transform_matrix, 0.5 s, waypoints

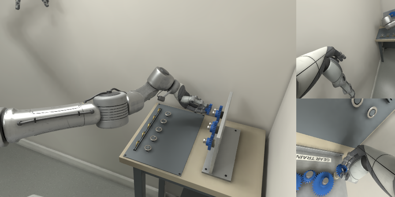R 902 -256 114, 56 -82 -6, 37 32 -87, 21, tips 15 31 134, 26 69 135, 7 69 135, -11 47 60. L 396 405 450, 0 0 -100, -100 0 0, 104, tips 9 10 133, 25 -112 135, 6 -113 135, -11 -113 131. Base. Camera 280 -862 758, 40 71 -58, 87 -49 0
right matrix: -0.740 0.365 0.565 0.902 -0.471 0.319 -0.823 -0.256 -0.481 -0.875 -0.064 0.114; gripper: 0.021; thumb: 0.015 0.031 0.134; index: 0.026 0.069 0.135; middle: 0.007 0.069 0.135; ring: -0.011 0.047 0.060
left matrix: 0.001 -1.000 -0.003 0.396 -1.000 -0.001 -0.002 0.405 0.002 0.003 -1.000 0.450; gripper: 0.104; thumb: 0.009 0.010 0.133; index: 0.025 -0.112 0.135; middle: 0.006 -0.113 0.135; ring: -0.011 -0.113 0.131
base: 0.000 0.000 0.000

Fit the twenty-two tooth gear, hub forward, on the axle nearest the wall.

right matrix: -0.723 0.353 0.594 0.906 -0.536 0.257 -0.804 -0.263 -0.436 -0.900 0.003 0.115; gripper: 0.006; thumb: 0.015 0.051 0.128; index: 0.024 0.058 0.132; middle: 0.007 0.060 0.132
left matrix: 0.001 -1.000 -0.002 0.396 -1.000 -0.001 -0.001 0.405 0.001 0.002 -1.000 0.450
